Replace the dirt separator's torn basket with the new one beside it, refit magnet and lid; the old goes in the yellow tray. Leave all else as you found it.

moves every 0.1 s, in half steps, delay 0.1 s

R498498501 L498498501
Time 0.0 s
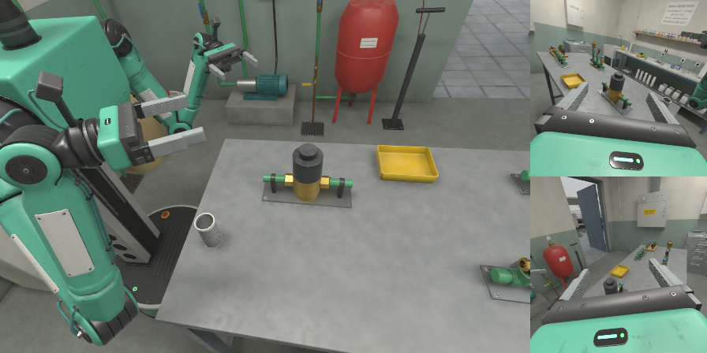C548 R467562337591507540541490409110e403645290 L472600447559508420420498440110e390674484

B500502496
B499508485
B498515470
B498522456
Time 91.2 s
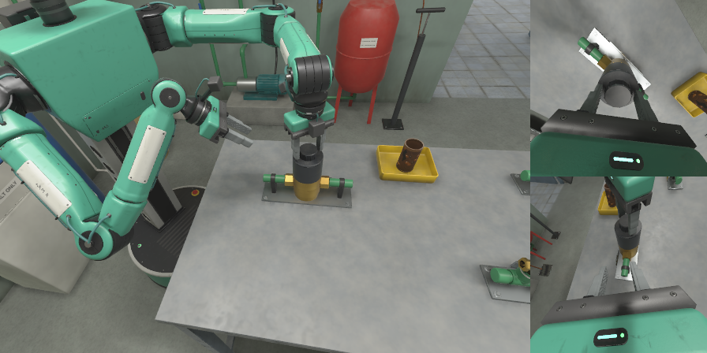C548 R480614384573568509512500401042e389637332 L518626380500600500588500547059e502579471

L496498500500394500500
L498498501500392500500
L498498501499392498500
L497498499499416498500
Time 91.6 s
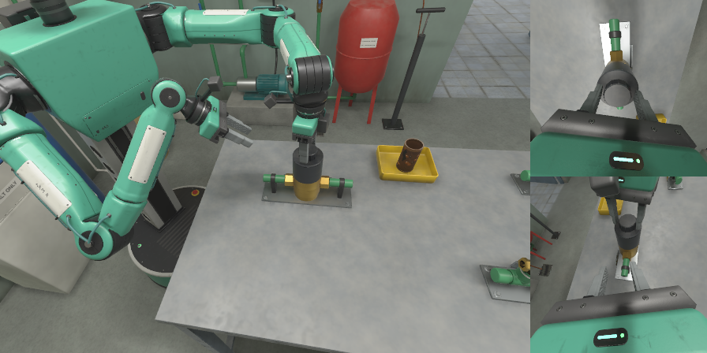C548 R480614384573568509512500401042e389637332 L518626380500600500529500596059e501579471

L496496500500458500500
hold
L497498499
L497498499500500500477
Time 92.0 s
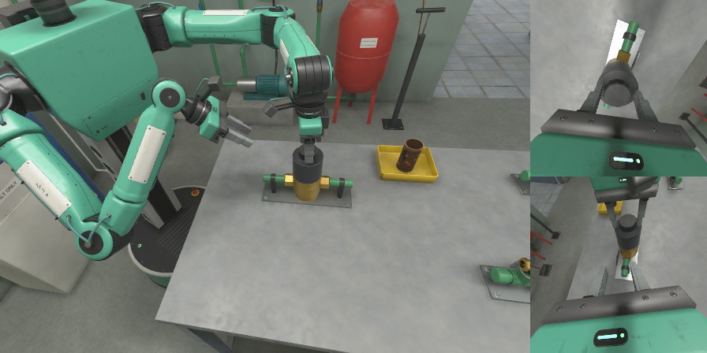C548 R480614384573568509512500401042e389637332 L518626380500600500501500600059e501580471

hold
hold
hold
L497498504500518500500
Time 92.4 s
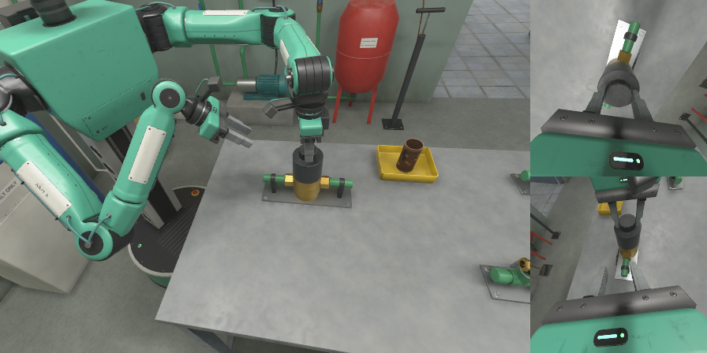C548 R480614384573568509512500401042e389637332 L518626380500600500501500600047e501580470

L497498504500548500500
L497498504500568500500
L496496505502576499500
L496496505502576499500
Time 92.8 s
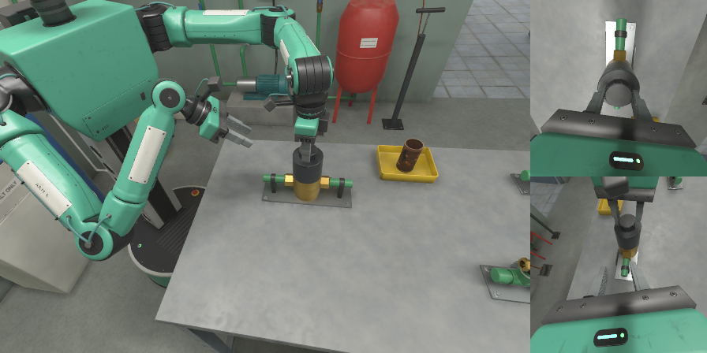C548 R480614384573568509512500401042e389637332 L518626379500600499534501594047e501580471

L496498505502576499500
L497498504503560501500
L497498504503532501500
hold
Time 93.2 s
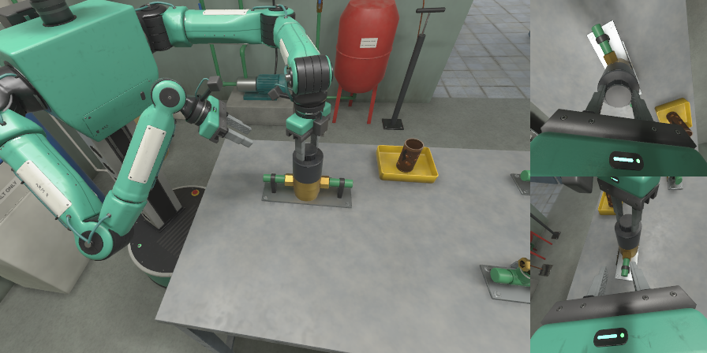C548 R480614385573568509512500401042e389637332 L518626380500600500571501570047e501579471

hold
hold
L498498501502502499513
hold
hold
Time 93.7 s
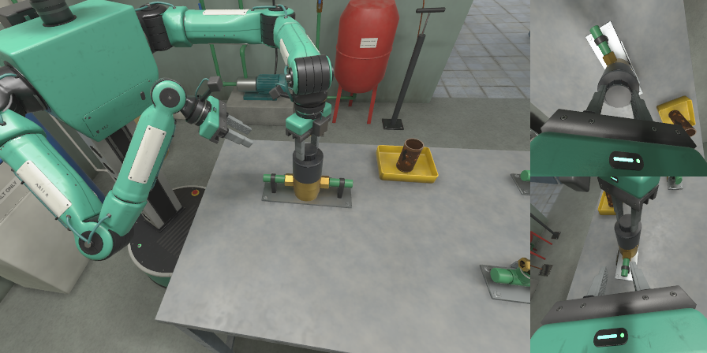C548 R480614384573568509512500401042e389637332 L518626380500600500572500569047e501579471

hold
L497498499499478498500
L498498501499434498500
L496498502500402500500e499498498
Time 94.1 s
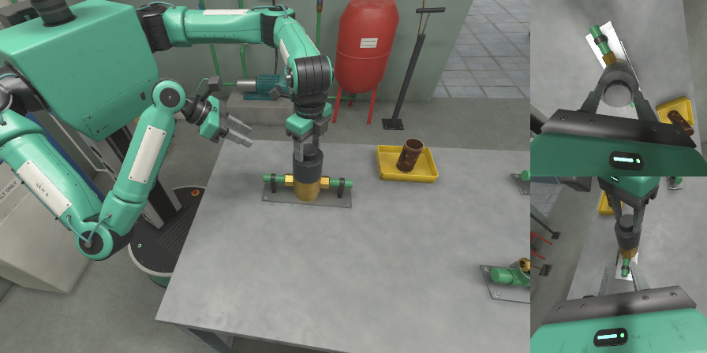C548 R480614384573568509512500401042e389637332 L518626380500600500568500573059e501579471

L498498501500394500500
L497496499499392498500
L496498500499392498500
L496498500497392499500
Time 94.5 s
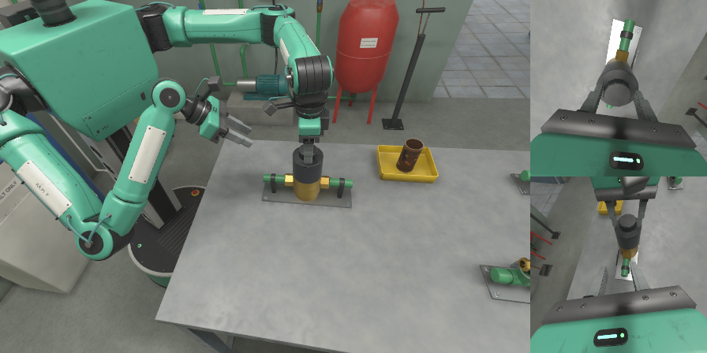C548 R480614384573568509512500401042e390637332 L518626380500600500499500600059e501579471

L498498501498392501500
L498498501500416500500
L497498499500458500500
hold
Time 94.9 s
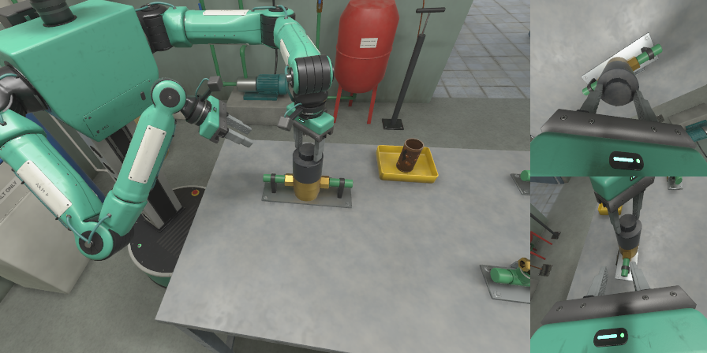C548 R480614385573568509512500401042e390637332 L518626380500600500432500573059e501580471

hold
L498496501500500500477
hold
hold
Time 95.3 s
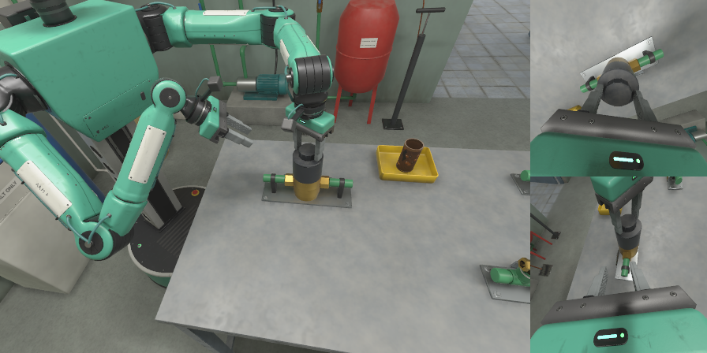C548 R480614384573568509512500401042e390637332 L518626380500600500428500570048e501580471

hold
L495498503500522500500
L495498503500560500500
L494498501502588499500
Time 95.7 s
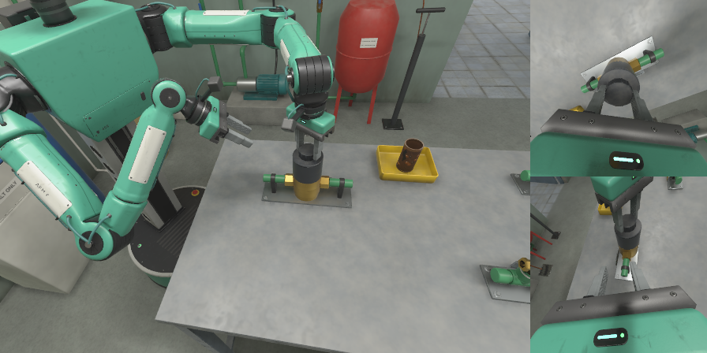C548 R480614384573568509512500401042e390637332 L518626380500600500432500574046e501580471

L492498502502604499500
L492498502500608500500
L492498502501606502500
L493498504503598501500
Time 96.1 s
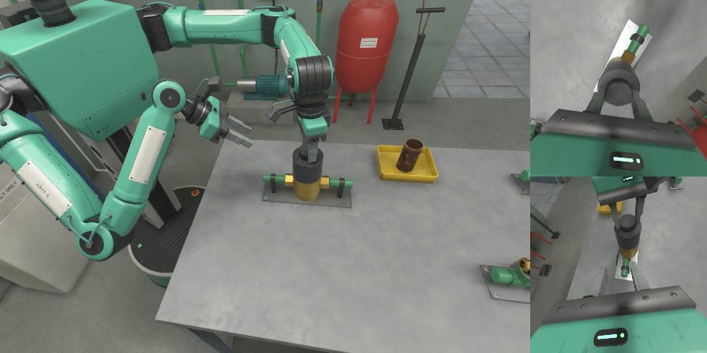C548 R480614384573568509512500401042e390637332 L518626380500600499491501600047e502579471

L496498505502590499500
L497498504500578500500
L497498504503576501500
L497498504502560499500
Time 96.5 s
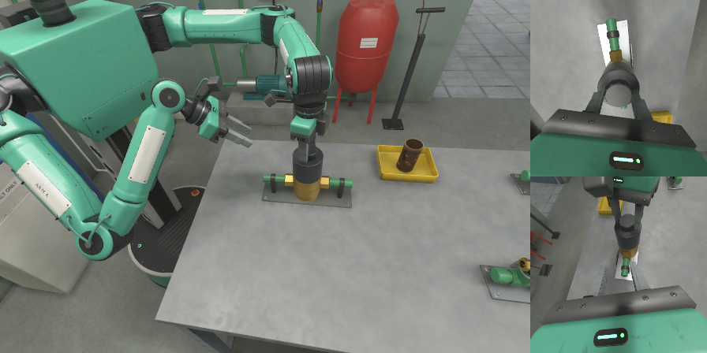C548 R480614384573568509512500401042e389637332 L518626380500600499551501586048e501579471

L497498504502532499500
hold
hold
L498498501502500499513
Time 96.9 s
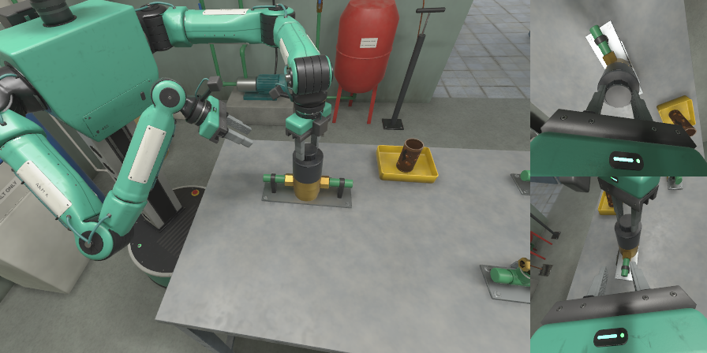C548 R480614384573568509512500401042e389637332 L518626380500600499572501569046e501579471

hold
hold
hold
L498496501500494500500
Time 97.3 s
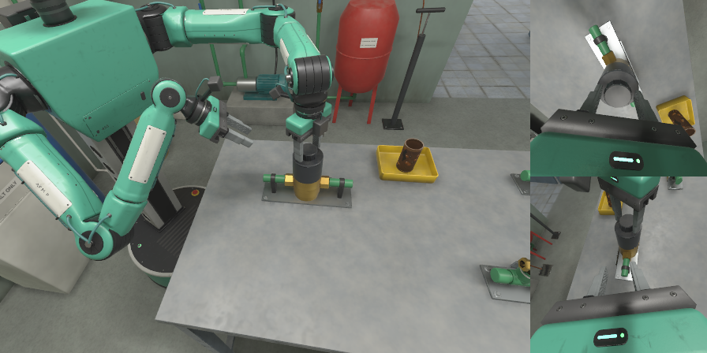C548 R480614385573568509512500401042e390637332 L518626380500600500572500569059e501579471

L498498501500464500500
L496498500500430500500
L496498500499414498500
L497498499499410498500
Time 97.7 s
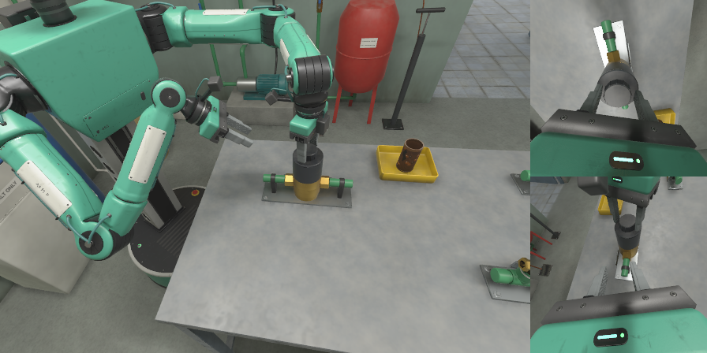C548 R480614384573568509512500401042e390637332 L518626380500600500544500590059e501579471

L498498501500410500500
L497498499500410500500
L497498499499412498500
L496498500499410498500
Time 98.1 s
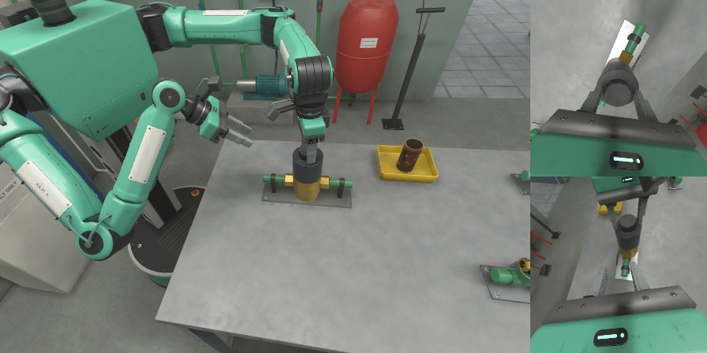C548 R480614384573568509512500401042e390637332 L518626380500600500479500598059e501580470

L496496502497410499500e501496497
L498496501497414499500
L498496501500446500500
hold
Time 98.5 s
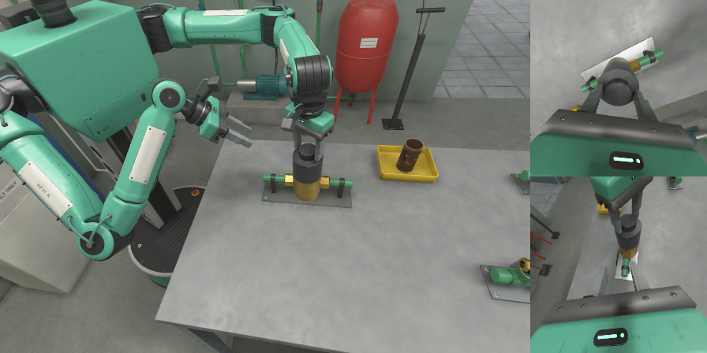C548 R480614384573568509512500401042e390638332 L518626380500600500425500567059e502579471

L497498499500498500500
L497498499500500500477
hold
hold
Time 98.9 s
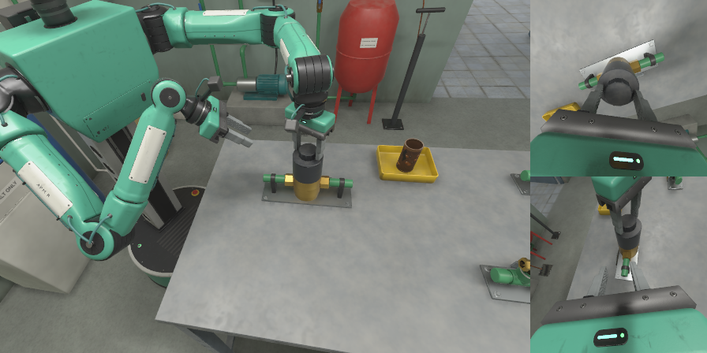C548 R480614384573568509512500401042e390638332 L518626380500600500423500564048e501579471

hold
L495498503500508500500
L495498503500544500500
L494498501500582500500
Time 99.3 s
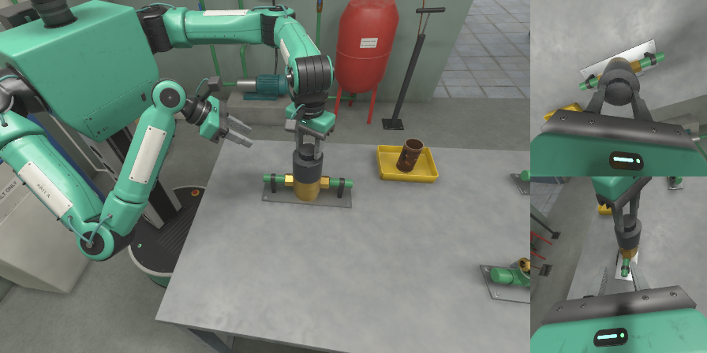C548 R480614384573568509512500401042e390638332 L518626380500600500426500568047e501579471

L494498501500604500500
L494498501502612499500
L491498500502612499500
L492498502500608500500
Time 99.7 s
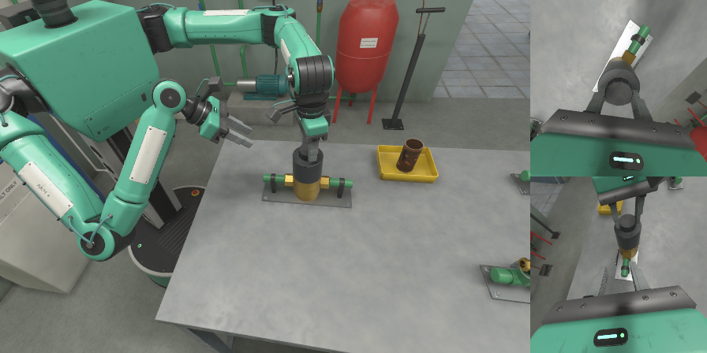C548 R480615384573568509512500401042e390638332 L518626380500600500489500599047e501579471

L493498504501594502500
L496498505503582501500
L497498504502576499500
L497498504502572499500
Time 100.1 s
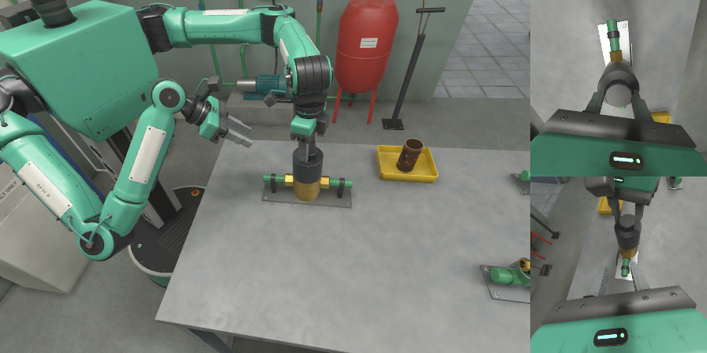C548 R480614384573568509512500401042e390638332 L518626380500600499550500587048e502579471

L499498503503548501500
hold
hold
hold
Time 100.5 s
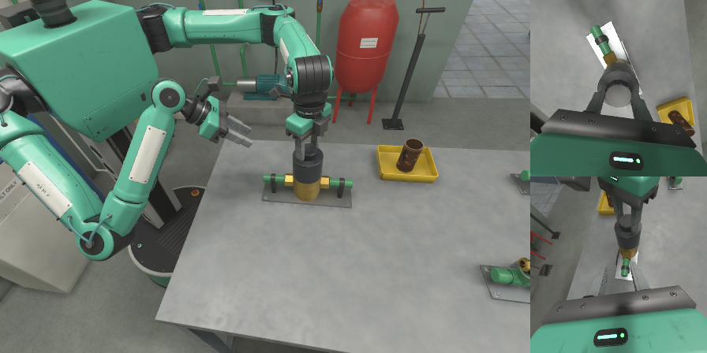C548 R480614384573568509512500401042e390638332 L518626380500600500571501570046e501579471

L498498501502502499513
hold
hold
hold
L496498500499494498500
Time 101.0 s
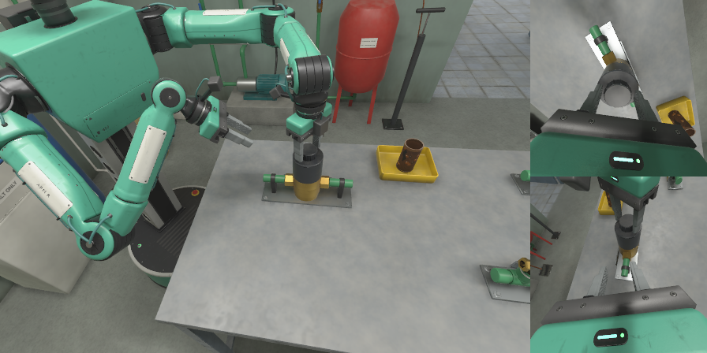C548 R480614385573568509512500401042e390638332 L518626380500600500572500569059e501579471

L496498502499462498500
L498498501500430500500
L498498501500414500500
L497498499500410500500
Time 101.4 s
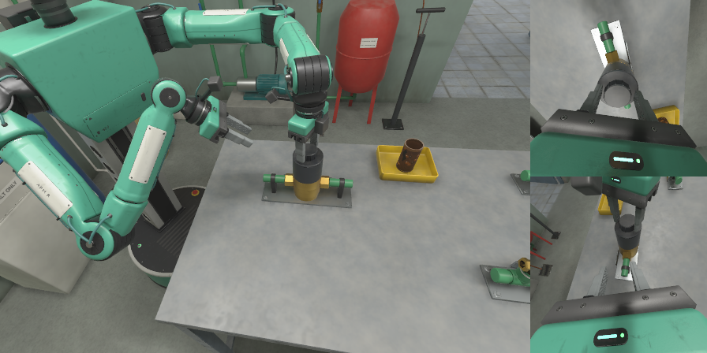C548 R480614385573568509512500401042e390638332 L518626380500600500551500586059e501579471

L497498499499412498500
L497498499499412498500
L496498500499410498500
L496498502498410501500
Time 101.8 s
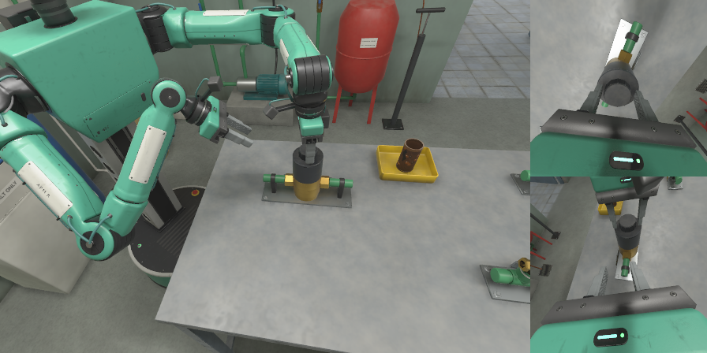C548 R480614384573568509512500401042e390638332 L518626380500600500487500599059e501579471

L498498501498410501500
L498498501500416500500
L497498499500448500500
hold
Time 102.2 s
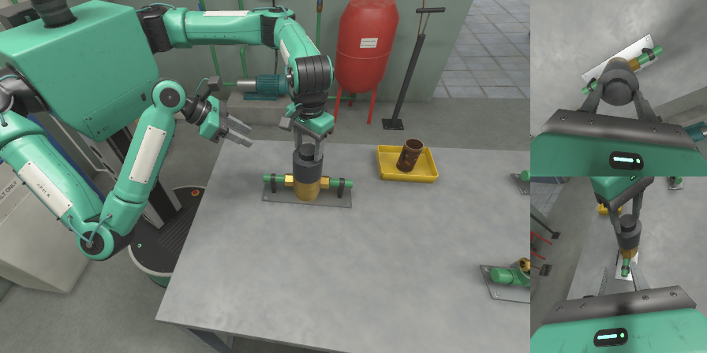C548 R480614384573568509512500401042e390638332 L518626380500600500429500570059e501580471

hold
L496496500499500498477
hold
hold
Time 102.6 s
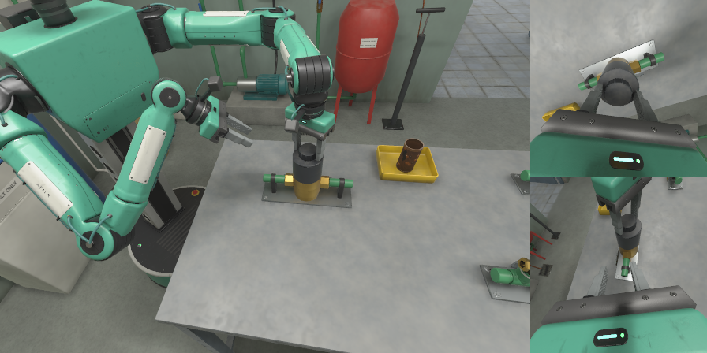C548 R480614384573568509512500401042e390638332 L518626380500600500423500564051e501580471

hold
L495498503502508499500
L495498503503544501500
L495498503501582502500
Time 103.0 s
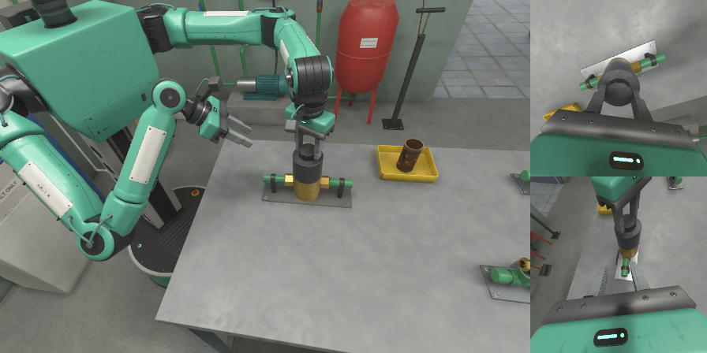C548 R480614384573568509512500401042e390638332 L518626380500600500424501565047e501580471

L494498501501602502500
L492496502500610500500
L489496501500612500500
L493498504503608501500
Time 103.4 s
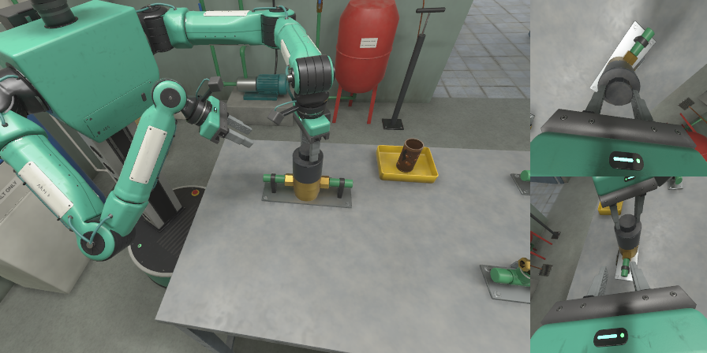C548 R480615384573568509512500401042e390638332 L518626380500600499479501598046e501580471

L493498504502598499500
L496498505502584499500
L497498504503576501500
L499498503503570501500
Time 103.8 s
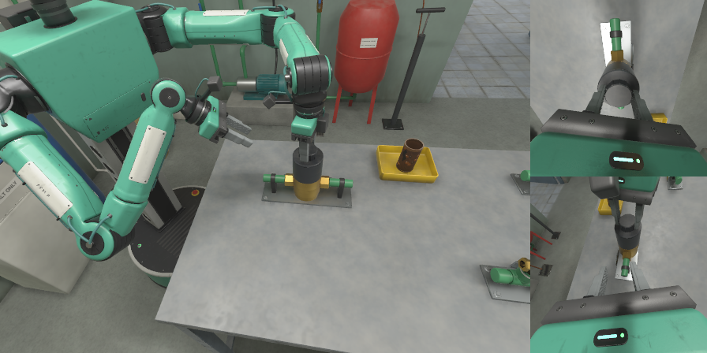C548 R480614384573568509512500401042e390638332 L518626380501600499545501589047e502579471

L499498503503548501500
hold
hold
hold
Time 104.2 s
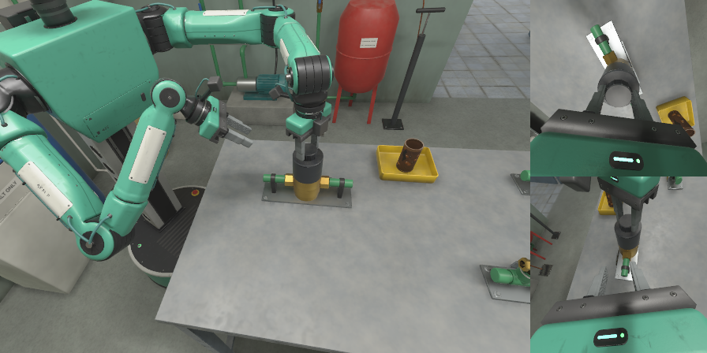C548 R480614384573568509512500401042e390638332 L518626380500600499571501570046e501579471

L499498503502502499513
hold
hold
hold
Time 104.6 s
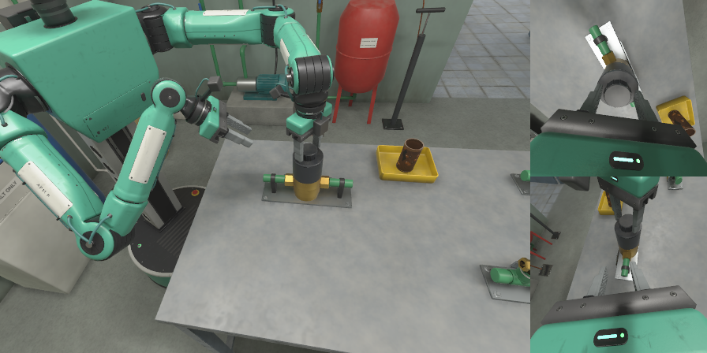C548 R480614385573568509512500401042e390638332 L518626380500600500572500569059e501579471

L496498500499480498500
L496498500499444498500
L497498499500420500500e499494494
L497498499500410500500
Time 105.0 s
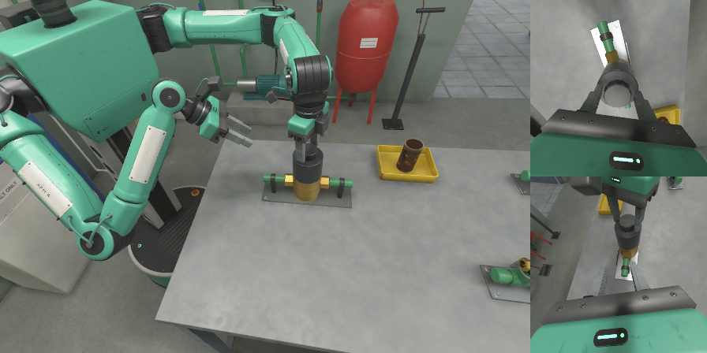C548 R480614384573568509512500401042e390638332 L518626380500600500551500586059e502579471

L497496499499410498500
L496498500499412498500
L498498501498412501500
L498498501498410501500
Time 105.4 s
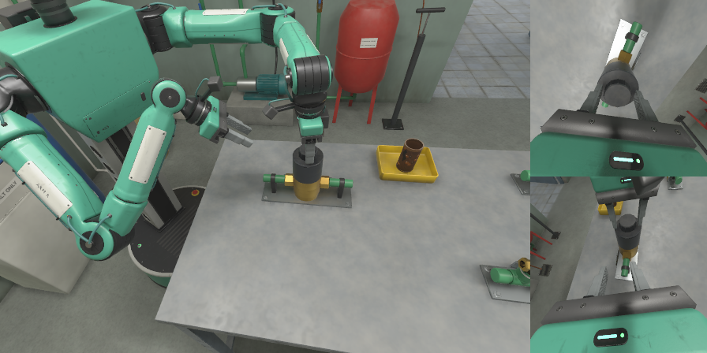C548 R480614384573568509512500401042e390637332 L518626380500600500487500599059e501578471

L498498501500410500500
L496498500499410498500
L496498500499430498500
L498498501500466500500
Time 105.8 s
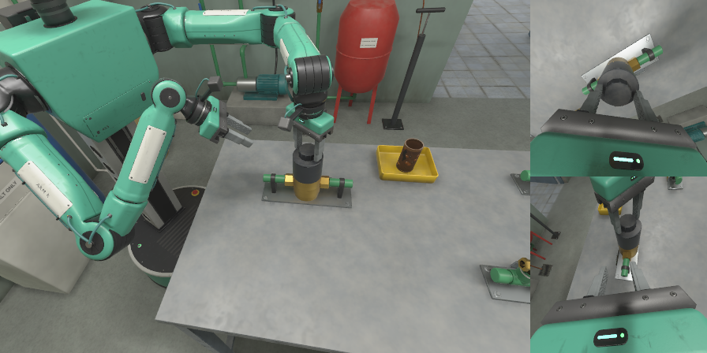C548 R480614384573568509512500401042e390637332 L518626380500600500429500571059e501579471

L498498501
hold
L496498500500500500477
hold
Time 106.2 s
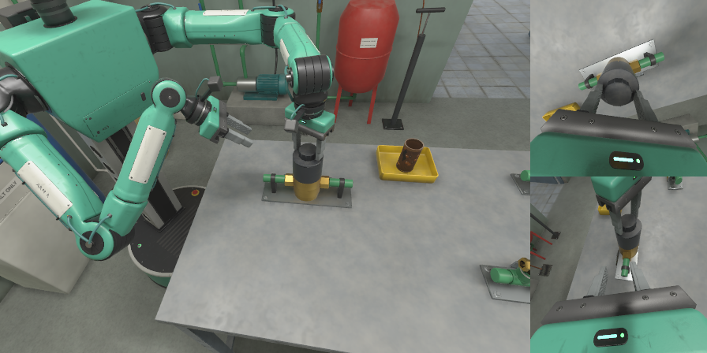C548 R480614384573568509512500401042e390637332 L518626380500600500424500564059e501579471

hold
hold
L495496503500524500500
L495496503500564500500
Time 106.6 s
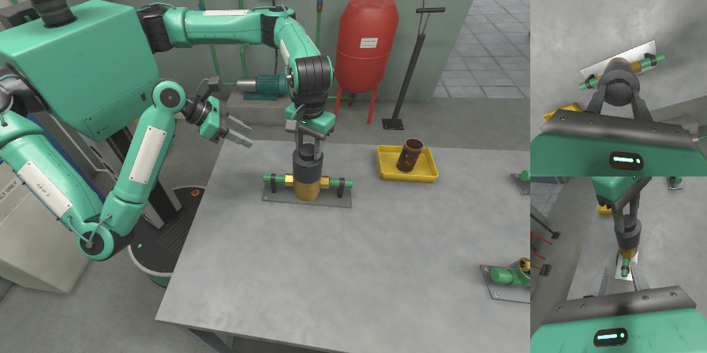C548 R480614384573568509512500401042e390637332 L518626380500600500424500565047e501579471

L494496501500594500500
L494498501502608499500
L492498502502612499500
L492498502502610499500
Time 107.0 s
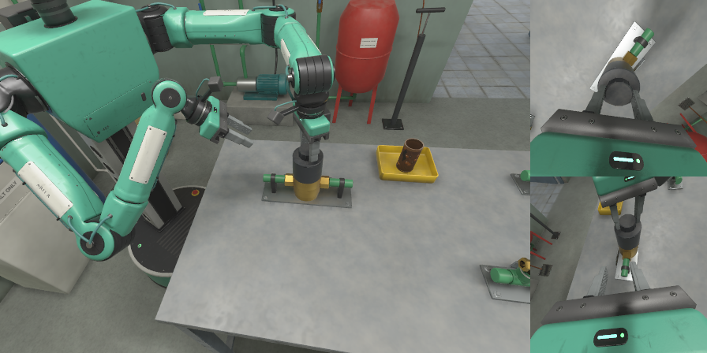C548 R480614384573568509512500401042e390637332 L518626380500600500479500598046e501579471

L495498503503604501500
L496498505501592502500
L497498504503578501500
L497498504503578501500
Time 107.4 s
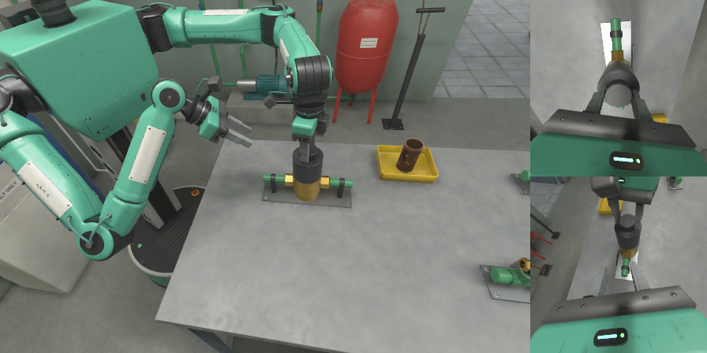C548 R480614384573568509512500401042e390637332 L518626380500600499544501590047e501579471

L497498504502564499500
L497498504502532499500
hold
hold
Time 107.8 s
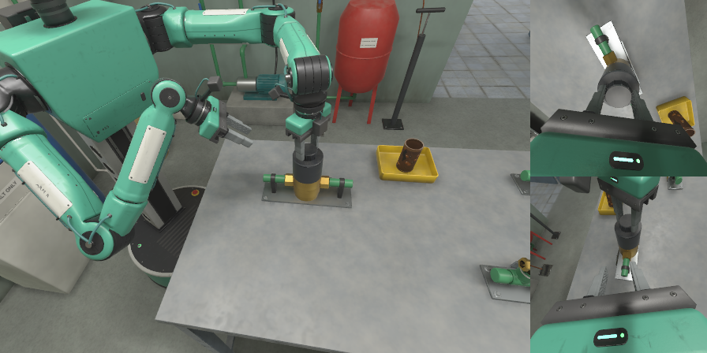C548 R480614384573568509512500401042e390637332 L517626380500600499571501570046e502579471

L498496501502502499513
hold
L498498501
hold
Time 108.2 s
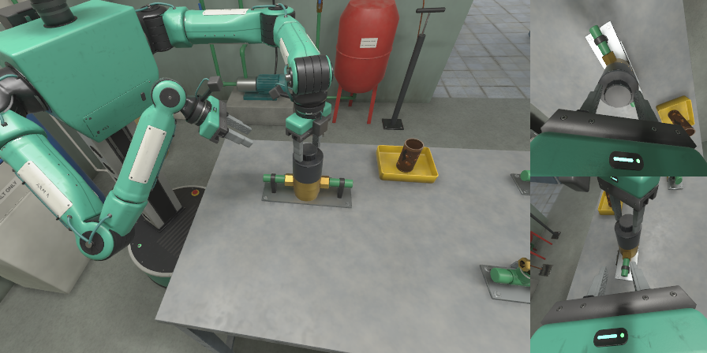C548 R480614385573568509512500401042e390637332 L518626380500600500572500569059e501579471

L497498499500492500500
L497496499500454500500
L497498499500412500500
L498498501499394498500
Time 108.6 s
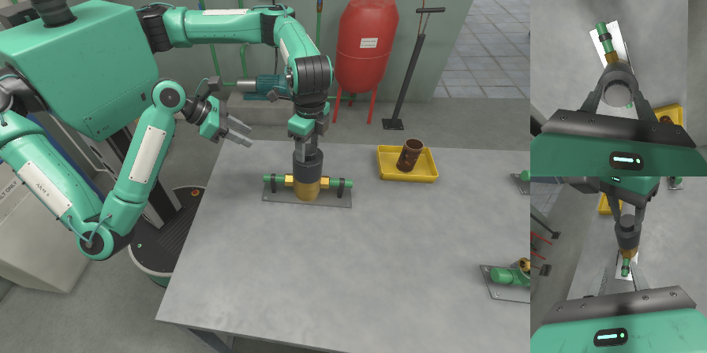C548 R480614384573568509512500401042e390637332 L518626380500600500554500584059e501579471

L496498502499390498500
L496498500499388498500
L497498499498386501500
L497498499498388501500
